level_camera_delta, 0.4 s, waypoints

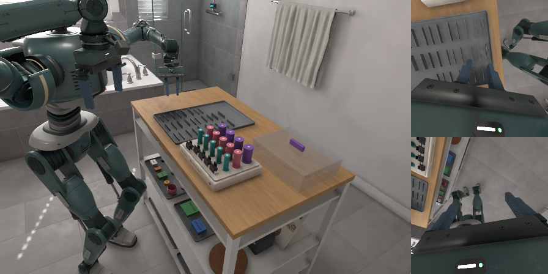R -247 282 634, 0 100 0, -31 0 -95, 110. L -131 491 1152, 8 95 -31, -99 3 -14, 34. Base. Camera 662, 2 53 85, 100 -5 0

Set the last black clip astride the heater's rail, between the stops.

R500500500 L540501450512447506500
